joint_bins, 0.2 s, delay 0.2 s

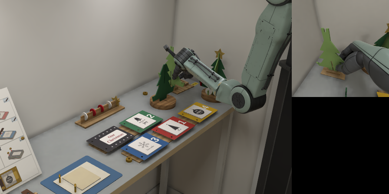R joints 77 4 97 -41 -65 98, 97 -586 81, 13 -57 -81, -93 -35 9, 2, tips 20 43 149, 31 63 150, 8 64 151, -13 48 80. Torso joints 725. Camera 979 1017 862, -37 -82 -44, -92 39 5

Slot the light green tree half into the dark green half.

126 127 144 131 115 119 0 130 141 121 126 122 125 127 121 124 128 128 126 128
